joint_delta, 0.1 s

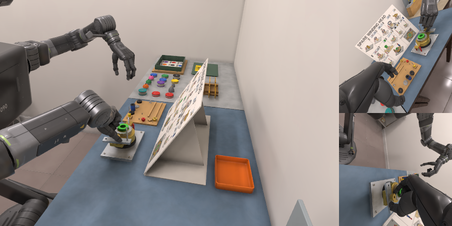R joints 105 51 -96 111 121 -48 -81, 465 -78 82, 42 26 -87, -50 87 1, 13, tips 15 27 124, 15 67 125, 7 43 74, -10 40 66, -21 39 60. L joints 92 76 -60 121 94 -75 11, 434 274 162, 0 0 -100, -81 58 0, 61, tips 15 -9 124, 24 -85 126, 6 -85 125, -10 -40 66, -21 -40 59. Torso joints 192. Base. Camera 619 -703 533, 2 87 -50, 100 -1 3

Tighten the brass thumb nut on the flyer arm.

R454462556411592361305501t500500500i500500500m500500500r500500500l500500500 Lt500500500i500500500m500500500r500500499l499500499
